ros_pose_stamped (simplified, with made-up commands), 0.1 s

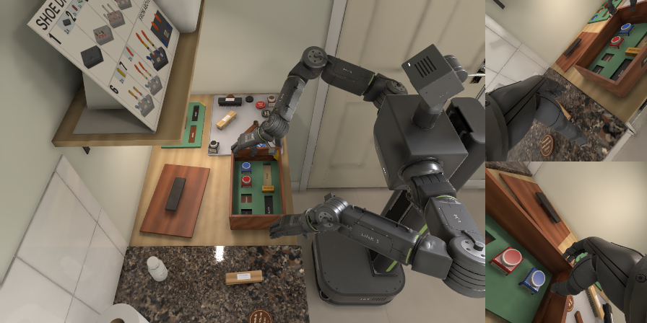R 610 -86 119, 11 -16 -98, 99 2 11, 50, tips 12 8 105, 20 71 106, 6 71 105, -9 35 51, -18 33 47. L 468 285 191, 0 0 -100, -97 25 0, 81, tips 13 10 103, 18 -89 104, 3 -90 105, -11 -90 102, -24 -88 86. Base. Camera 576 732 1088, 3 -63 -78, -100 -1 -3
right_pose: {position: {x: 0.6102, y: -0.0861, z: 0.1193}, orientation: {x: 0.701, y: 0.706, z: -0.019, w: 0.098}}
right_gripper: {position: 0.0504}
right_thumb: {thumb_x: 0.0122, thumb_y: 0.0079, thumb_z: 0.1047}
right_index: {index_x: 0.0199, index_y: 0.0710, index_z: 0.1058}
right_middle: {middle_x: 0.0056, middle_y: 0.0709, middle_z: 0.1055}
right_ring: {ring_x: -0.0086, ring_y: 0.0345, ring_z: 0.0514}
right_little: {little_x: -0.0185, little_y: 0.0329, little_z: 0.0467}
left_pose: {position: {x: 0.4678, y: 0.2851, z: 0.1906}, orientation: {x: 0.613, y: -0.790, z: -0.001, w: 0.002}}
left_gripper: {position: 0.0806}
left_thumb: {thumb_x: 0.0127, thumb_y: 0.0103, thumb_z: 0.1033}
left_index: {index_x: 0.0178, index_y: -0.0890, index_z: 0.1043}
left_middle: {middle_x: 0.0034, middle_y: -0.0895, middle_z: 0.1053}
left_ring: {ring_x: -0.0106, ring_y: -0.0901, ring_z: 0.1021}
left_little: {little_x: -0.0237, little_y: -0.0879, little_z: 0.0857}
base: {forward: 0.0000, left: 0.0000, turn_left: 0.000}

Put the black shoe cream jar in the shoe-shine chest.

right_pose: {position: {x: 0.6514, y: -0.1222, z: 0.1326}, orientation: {x: 0.728, y: 0.681, z: -0.001, w: 0.084}}
right_gripper: {position: 0.0509}
right_thumb: {thumb_x: 0.0123, thumb_y: 0.0078, thumb_z: 0.1047}
right_middle: {middle_x: 0.0056, middle_y: 0.0710, middle_z: 0.1055}
right_ring: {ring_x: -0.0085, ring_y: 0.0343, ring_z: 0.0528}
right_little: {little_x: -0.0175, little_y: 0.0329, little_z: 0.0477}
left_pose: {position: {x: 0.4684, y: 0.2848, z: 0.1906}, orientation: {x: 0.613, y: -0.790, z: -0.001, w: 0.002}}
